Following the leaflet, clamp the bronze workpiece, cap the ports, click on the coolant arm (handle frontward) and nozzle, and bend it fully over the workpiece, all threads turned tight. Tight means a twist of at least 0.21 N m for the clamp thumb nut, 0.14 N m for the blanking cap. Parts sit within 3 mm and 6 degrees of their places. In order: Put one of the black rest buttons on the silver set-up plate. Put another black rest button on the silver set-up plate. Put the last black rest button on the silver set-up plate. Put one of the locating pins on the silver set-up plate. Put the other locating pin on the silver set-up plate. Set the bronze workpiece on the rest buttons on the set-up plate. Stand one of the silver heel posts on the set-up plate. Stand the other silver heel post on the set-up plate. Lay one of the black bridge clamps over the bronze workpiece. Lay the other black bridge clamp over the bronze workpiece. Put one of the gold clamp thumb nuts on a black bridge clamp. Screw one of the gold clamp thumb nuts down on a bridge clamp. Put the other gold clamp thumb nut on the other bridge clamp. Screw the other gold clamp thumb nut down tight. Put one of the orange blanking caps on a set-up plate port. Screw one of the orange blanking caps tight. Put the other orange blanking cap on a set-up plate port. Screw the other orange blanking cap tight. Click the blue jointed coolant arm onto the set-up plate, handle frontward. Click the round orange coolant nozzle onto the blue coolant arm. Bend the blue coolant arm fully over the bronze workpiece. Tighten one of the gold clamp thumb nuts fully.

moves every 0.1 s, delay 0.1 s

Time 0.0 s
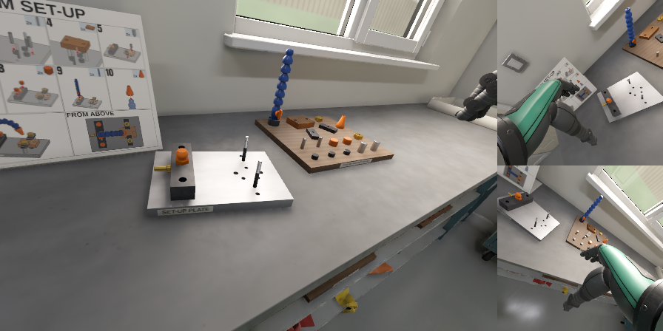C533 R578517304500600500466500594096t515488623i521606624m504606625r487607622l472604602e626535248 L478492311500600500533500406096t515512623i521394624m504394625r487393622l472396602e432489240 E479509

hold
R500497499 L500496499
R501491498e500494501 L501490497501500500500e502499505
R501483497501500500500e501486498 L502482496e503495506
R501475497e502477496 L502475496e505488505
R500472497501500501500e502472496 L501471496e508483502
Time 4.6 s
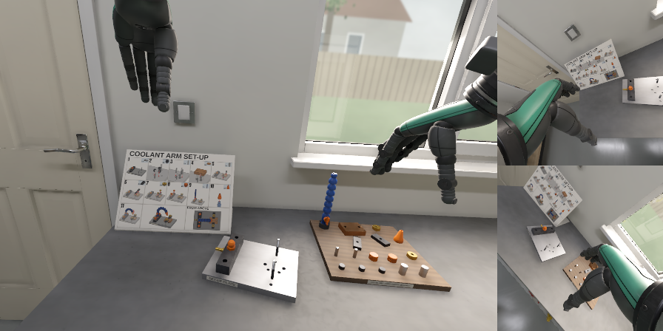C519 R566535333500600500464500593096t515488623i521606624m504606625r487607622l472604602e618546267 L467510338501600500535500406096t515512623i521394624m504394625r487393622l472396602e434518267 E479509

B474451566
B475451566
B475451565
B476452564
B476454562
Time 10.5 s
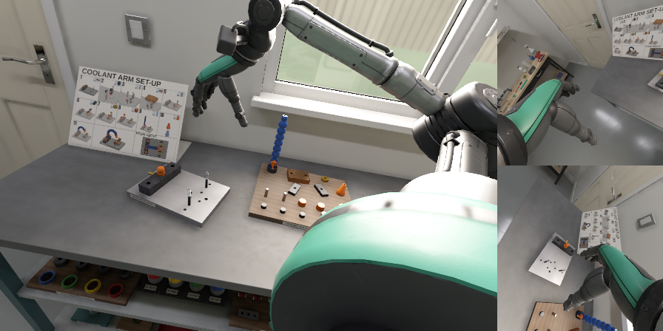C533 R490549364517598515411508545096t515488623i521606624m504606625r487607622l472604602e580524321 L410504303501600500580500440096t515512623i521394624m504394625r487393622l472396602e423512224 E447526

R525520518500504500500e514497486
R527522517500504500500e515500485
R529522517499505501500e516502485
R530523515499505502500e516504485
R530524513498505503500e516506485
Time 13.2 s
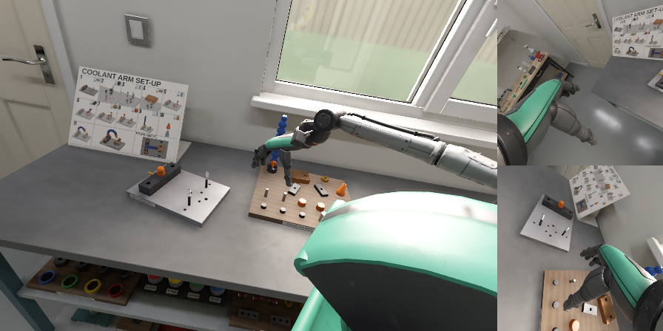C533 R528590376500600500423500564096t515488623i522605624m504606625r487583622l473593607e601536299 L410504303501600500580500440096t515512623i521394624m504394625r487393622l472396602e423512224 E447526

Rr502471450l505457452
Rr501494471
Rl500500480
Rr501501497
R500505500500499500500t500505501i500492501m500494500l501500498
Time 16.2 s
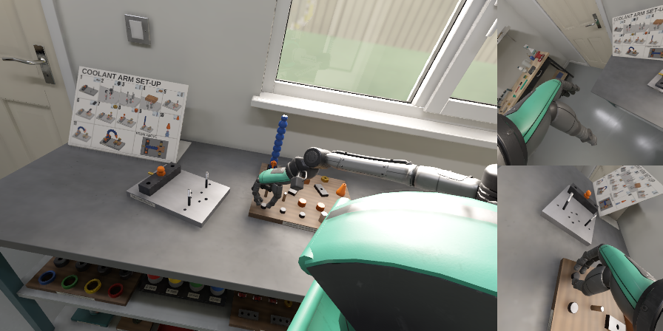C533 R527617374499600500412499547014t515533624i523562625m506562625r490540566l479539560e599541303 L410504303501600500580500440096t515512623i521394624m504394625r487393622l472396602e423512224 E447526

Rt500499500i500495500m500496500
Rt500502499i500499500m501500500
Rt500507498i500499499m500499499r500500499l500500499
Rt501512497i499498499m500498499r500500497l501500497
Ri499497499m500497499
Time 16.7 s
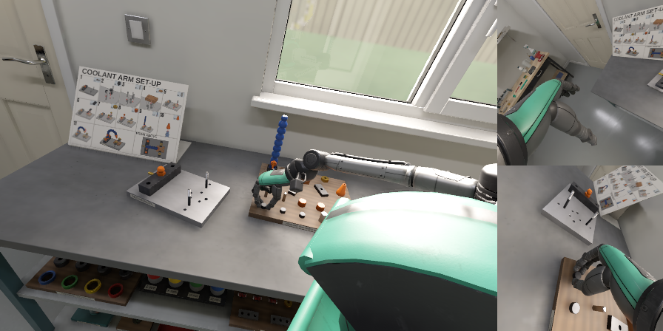C533 R527618374499600500412499547012t515533625i524559625m506560625r490540566l478539559e599541304 L410504303501600500580500440096t515512623i521394624m504394625r487393622l472396602e423512224 E447526

Rr500500497
Rm500496498r500500497l501500497
Rt501509498
Rr500500497
Rr500500497l500500498
hold
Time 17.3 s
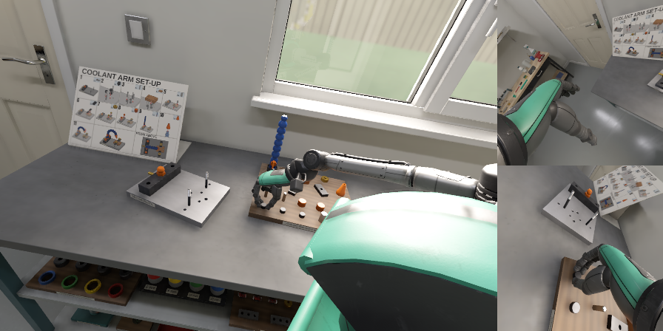C533 R527618374499600500412499547011t515534625i523559625m506560625r490540561l479539555e599541304 L410504303501600500580500440096t515512623i521394624m504394625r487393622l472396602e423512224 E447526

hold
R500492500t501509497r500501498l500501498
R498484500
R492477500
R483476500r500501499l500501499
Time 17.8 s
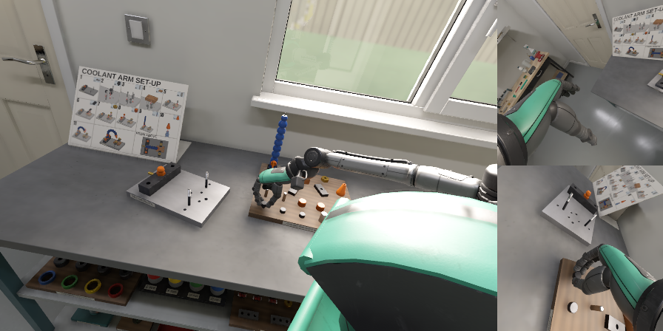C533 R527615374499600500412499547011t515534625i523559626m506560625r490541557l479540552e599541303 L410504303501600500580500440096t515512623i521394624m504394625r487393622l472396602e423512224 E447526

R469481501500499500500
R457488502
R449494502i499496498r499501499l500501500
R446495502
R444496501500499500500
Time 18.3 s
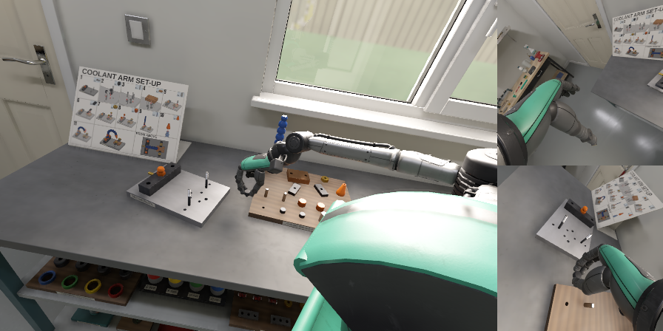C533 R511607375499600500411499546011t515534624i523560625m506560625r490542556l478541551e594540311 L411504303500600500580500440096t515512623i521394624m504394625r487393622l472396602e423512224 E447526

R444496501
R446497501
R448498502
R452501501500499501500
R457504501
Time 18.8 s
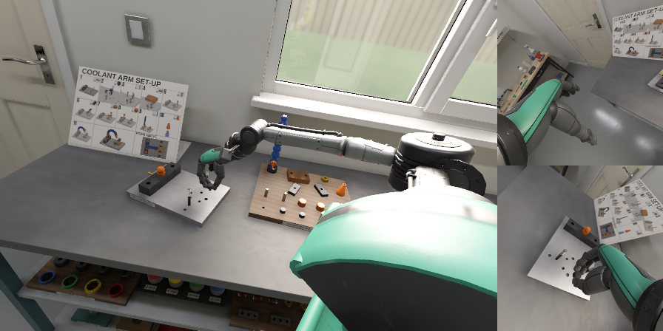C533 R483606376500600500411500545011t515534624i523560625m506560625r490542556l478542551e578543326 L410504303500600500580500440096t515512623i521394624m504394625r487393622l472396602e423512224 E447526

R471510500
R485513500501500500500
R496511500
R499505500
hold
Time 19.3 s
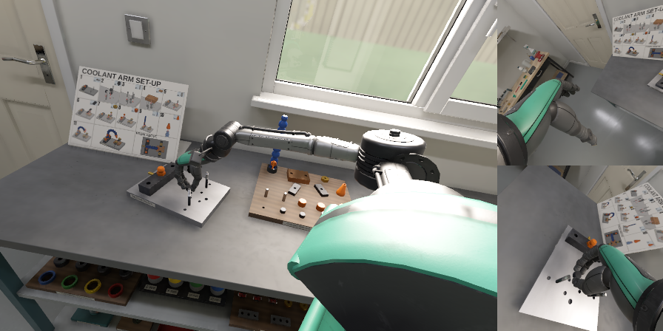C533 R470610376500600500410500544011t515534624i523560625m506560625r490542556l478542551e567546332 L410504303501600500580500440096t515512623i521394624m504394625r487393622l472396602e423512224 E447526

hold
hold
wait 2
R502502500
R503505499
R503508499
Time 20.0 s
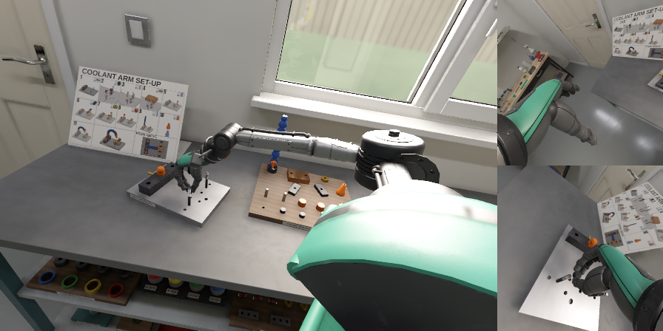C533 R471611376499600500410499544011t515534624i523560625m506560625r490542556l478542551e567546332 L410504303501600500580500440096t515512623i521394624m504394625r487393622l472396602e423512224 E447526

R502509499
R501509500
R500506500
R500504500
R500504499
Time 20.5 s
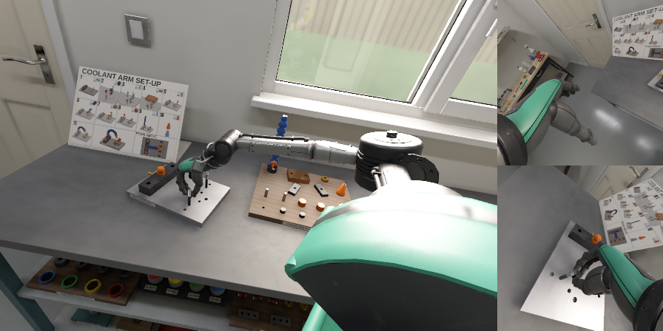C533 R471615376499600500410499544011t515534624i523560625m506560625r490542556l478542551e567547331 L410504303501600500580500440096t515512623i521394624m504394625r487393622l472396602e423512224 E447526

hold
R500502500
hold
hold
hold
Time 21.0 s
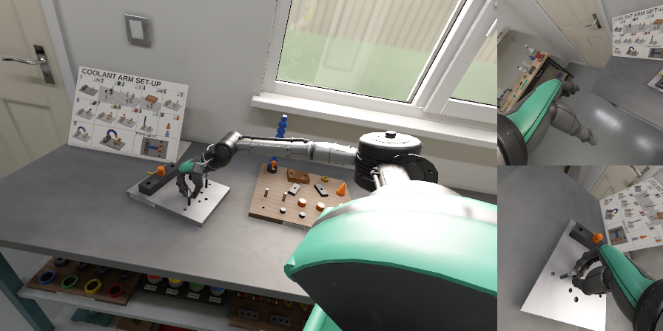C533 R471616376499600500410499544011t515534624i523560625m506560625r490542556l478542551e567547332 L410504303501600500580500440096t515512623i521394624m504394625r487393622l472396602e423512224 E447526

R500501500t500504499i500498500m500498499
R500503500t500499500i500499500m500499500
Ri500501500m500501500
Rt500499500i500502500m500502500
R500500499t500498500i500503500m500503500
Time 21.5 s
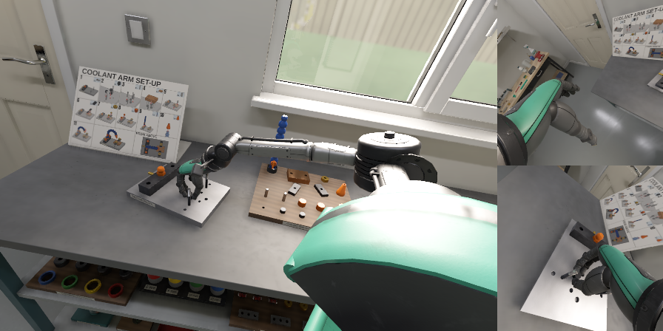C533 R471617376499600500410499544013t515532625i524560625m506561625r490542556l478542551e567547332 L410504303501600500580500440096t515512623i521394624m504394625r487393622l472396602e423512224 E447526

R500499499t500498500i500503500m500503500
R500491500t500491500i500509500m500508500r500500503l501498502
R502482500t500491500i500509500m500508500r500499504l500499503
R514478499m500507500r501497504l501498506
R529480498500499500500r500499505l500500504
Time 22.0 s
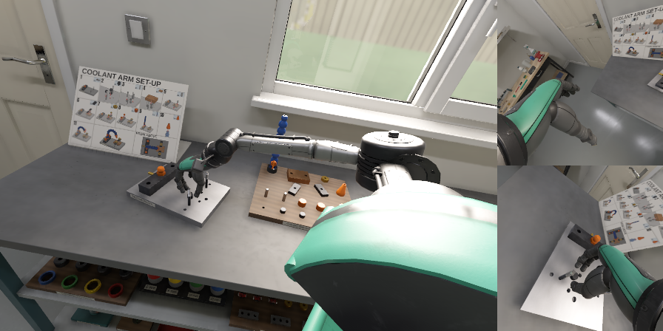C533 R472613376499600500410499544031t515524625i524570625m506570625r490541559l478541553e568547331 L410504303501600500580500440096t515512623i521394624m504394625r487393622l472396602e423512224 E447526

R543486497l500500502
R552492497500499500500r500500504l500500502e537491476
R557497497500499500500r500500502e539494471
R559499496500498500500r500500502e536494468
R559499496r500500502l500500501e533492467
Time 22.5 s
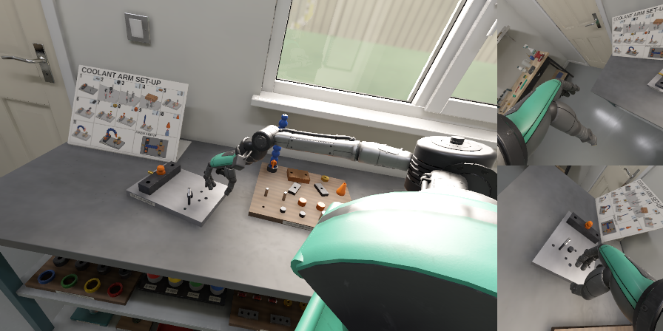C533 R495608375499600501410499543035t515522625i524572625m506572625r490540564l478540558e584542321 L411504303501600500580500439096t515512623i521394624m504394625r487393622l472396602e424512224 E447526

R561501496499499499500e528493467
R560500497499499499500l501500501e526498466
R560500497499498499500
R558498497l501499501
R555500496
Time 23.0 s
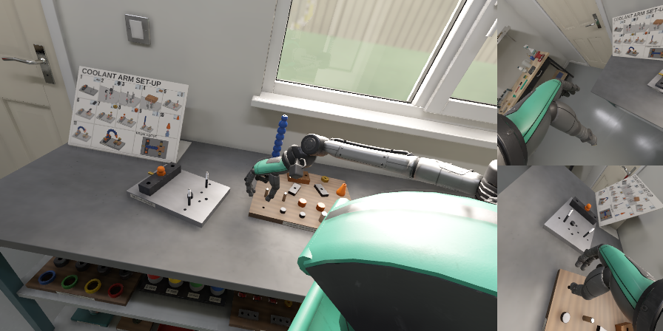C533 R526608373499600501409499541035t515522625i524572625m506572625r490540566l479540559e599540303 L411504303501600500580500439096t515512623i521394624m504394625r487393622l472396602e424512224 E447526

R543500497500499500500
R530500498
R515500499
R506500500
hold
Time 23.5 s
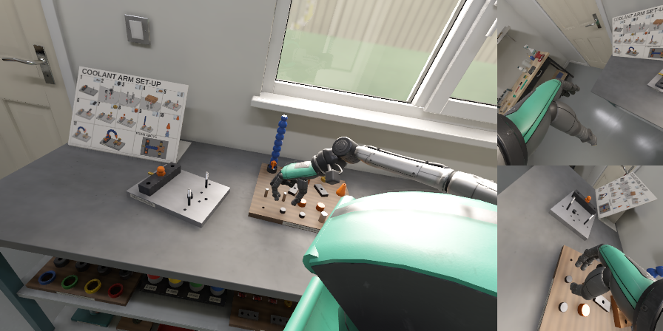C533 R542608372499600501408499540035t515522625i524572625m506572625r490540566l479539560e604541293 L410504303501600500580500440096t515512623i521394624m504394625r487393622l472396602e423512224 E447526

hold
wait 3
R501505500499500500500t500506500i500495500m500495500
R501511500
R501515500499500500500t500506500
R500516500t500505500i500495500m500495500
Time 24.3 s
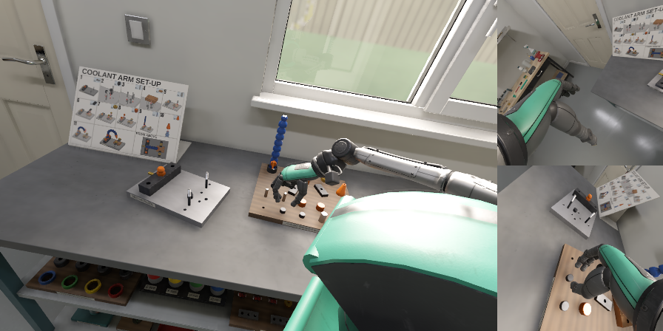C533 R542610372499600500408499540027t515526625i524568625m506568625r490540566l479539560e604541294 L410504303501600500580500440096t515512623i521394624m504394625r487393622l472396602e423512224 E447526

R500515499t500505500i500495500m500495500
R500513499t500505500i500495500
R500509500t500505500i500495500m500495500
R500506500t500505500i500495500m500495500
Rt500500499i500495500m500495500
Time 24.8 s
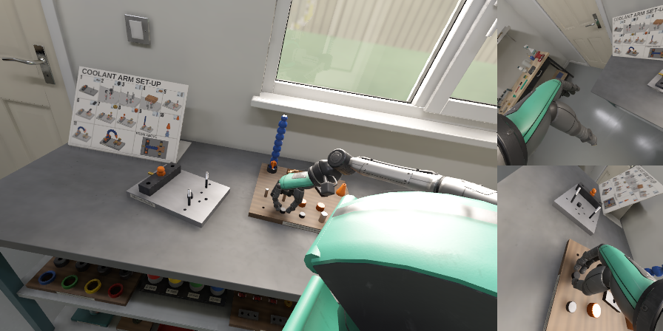C533 R542617372499600499408500540014t515533625i524561625m506562625r490540566l479539560e603542296 L410504303501600500580500440096t515512623i521394624m504394625r487393622l472396602e423512224 E447526

Rt500503499i500499500m500500499
Rt501508498i499498499m500499499r500500498l500500499
Rt501512497i499498499m500498499r500500497l500500497
Ri499497498m500497499l501500497
Ri499495498m500496498r500500497
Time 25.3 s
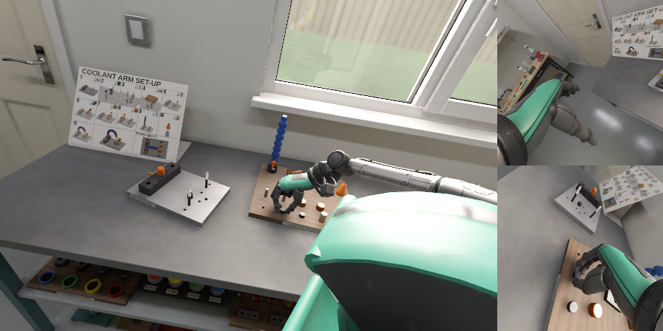C533 R542618372499600499408500540011t515534624i524560626m506561625r490540564l479539558e603543296 L410504303501600500580500440096t515512623i521394624m504394625r487393622l472396602e423512224 E447526

Rr500500497l501501497
hold
Rr500500497
Rr500500497l500500498
hold
Rr500501497l500500498
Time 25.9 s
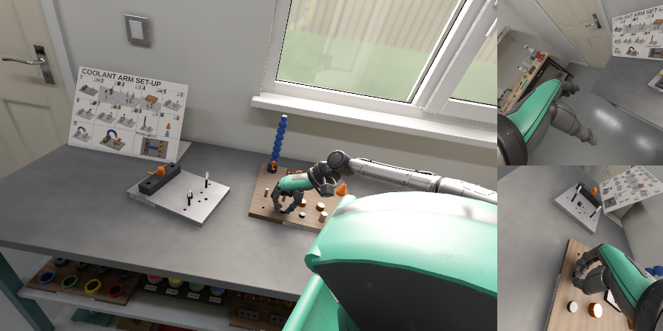C533 R542618372499600499408500540011t515534624i524560625m506560625r490540560l479540554e603543296 L410504303501600500580500440096t515512623i521394624m504394625r487393622l472396602e423512224 E447526

hold
R500495500
R500487500r499501499l500501499
R496480500500501500500
R490477500499504500500
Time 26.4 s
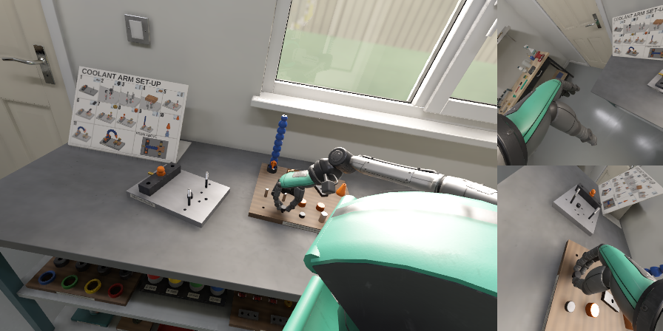C533 R542615372499600499408499540011t515535624i524560625m506560625r490541557l479540552e603542295 L410504303501600500580500440096t515512623i521394624m504394625r487393622l472396602e423512224 E447526

R482480500500509500500r500502499l500501499
R474487501500514499500e497488505
R467493501500517499500
R463496501500519500500
R461497500500520501500
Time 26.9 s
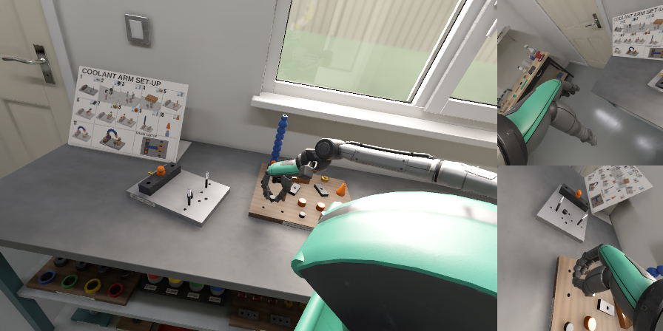C533 R530607372500600499418501558011t515535624i524560625m506560625r490543556l478542551e602536297 L411504303501600500580500440096t515512623i521394624m504394625r487393622l472396602e423512224 E447526

R461498500500520501500
R461498500500520500500
R461498501500520500500e485510525
R461498501500520500500
R461497502501520501500
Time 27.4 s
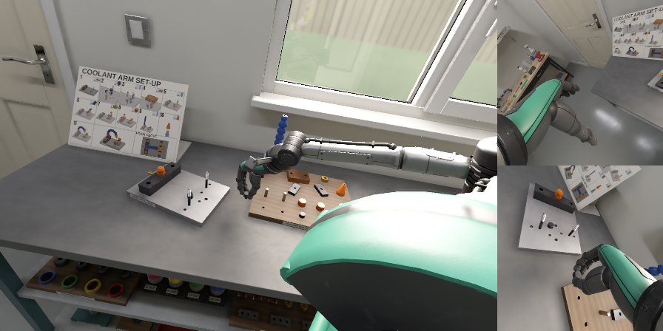C533 R511607372500600498443501582011t515535624i524560625m506560625r490543556l478542551e595534308 L410504303500600500580500440096t515512623i521394624m504394625r487393622l472396602e423512224 E447526

R462498501501520500500
R461498501501520500500
R462499501500520500500
R463499501500519500500
R465501500500518500500
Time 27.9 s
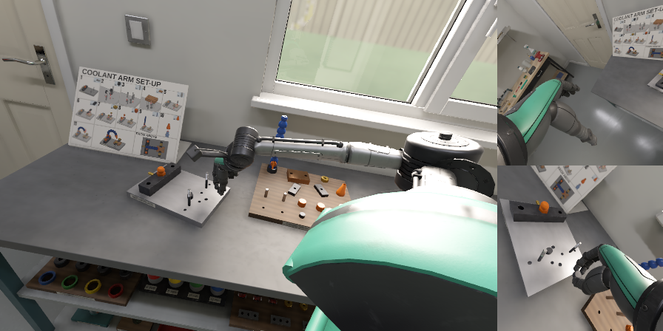C533 R492606373499600499474501596011t515535624i524560625m506560625r490543556l478542551e581541323 L410504303500600500580500440096t515512623i521394624m504394625r487393622l472396602e423512224 E447526

R467504500500517500500
R473509500500513500500
R483514500500508500500
R493514500500504500500
R498508499
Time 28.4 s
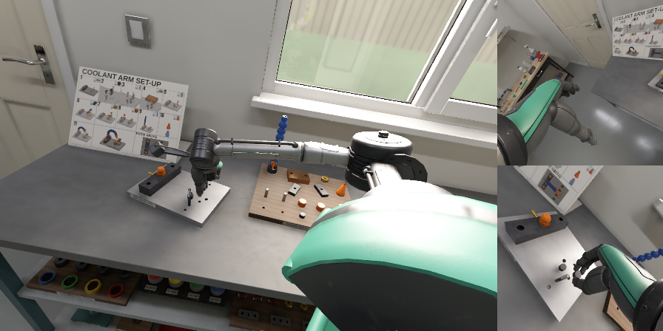C533 R479611373499600499496501600011t515535624i524560625m506560625r490543556l478542551e564548333 L410504303501600500580500440096t515512623i521394624m504394625r487393622l472396602e423512224 E447526

hold
hold
hold
R500500500
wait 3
R501502499501500500500
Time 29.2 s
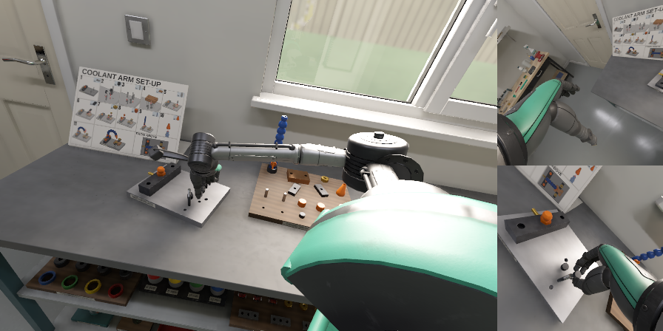C533 R478612373499600499496501600011t515535624i524560625m506560625r490543556l478542551e563549333 L410504303501600500580500440096t515512623i521394624m504394625r487393622l472396602e423512224 E447526

R501504499
R501506499501500499500
R500505500
R500506500
R500505500
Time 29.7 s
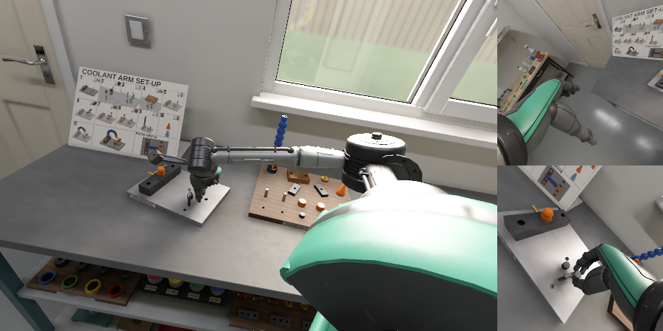C533 R479614373500600500496500600011t515535624i524560625m506560625r490543556l478542551e562549333 L410504303501600500580500440096t515512623i521394624m504394625r487393622l472396602e423512224 E447526

R500505499
R500504499
hold
R501503500
hold
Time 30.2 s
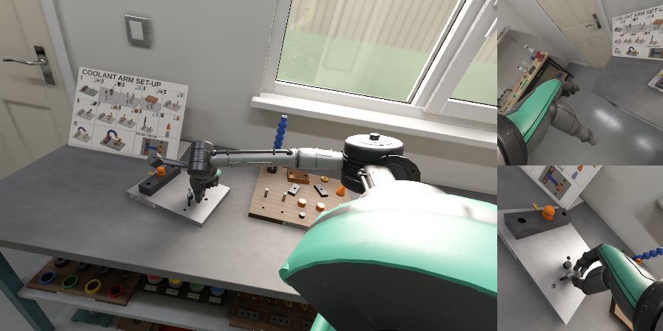C533 R478616373500600501496499600010t515535624i524560625m506560624r490543556l478542551e562550334 L410504303501600500580500440096t515512623i521394624m504394625r487393622l472396602e423512225 E447526

R501503500
hold
hold
R501500500
R501498500
R500497500
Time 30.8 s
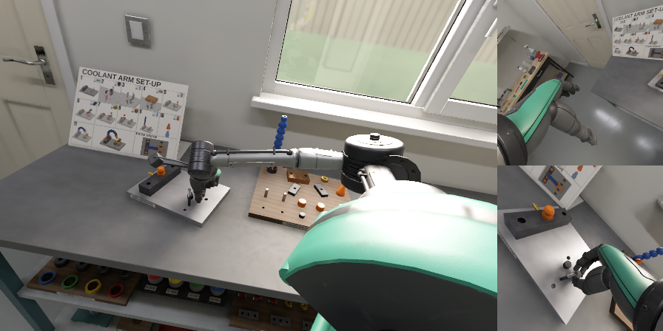C533 R478616373500600500496500600010t515535624i524560625m506560625r490543556l478542551e562550334 L410504303501600500580500440096t515512623i521394624m504394625r487393622l472396602e423512225 E447526

R500497499
hold
R500500499
R500503499
R500504500
